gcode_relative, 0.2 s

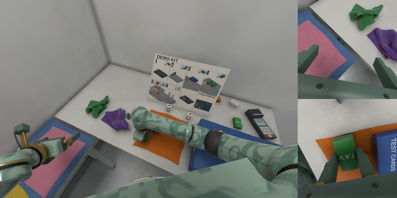R 348 -33 31, 1 -1 -100, 82 -57 1, 36. L 353 298 178, 67 1 -74, -1 -100 -2, 110. Base. Head -12 52. Camera 115 -15 648, 61 -12 -78, -20 -98 0

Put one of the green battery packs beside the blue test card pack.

T1 G91 G1 X-0.5 Y0.3 Z-5.5 A0.0 B0.0 C0.0 S32.7
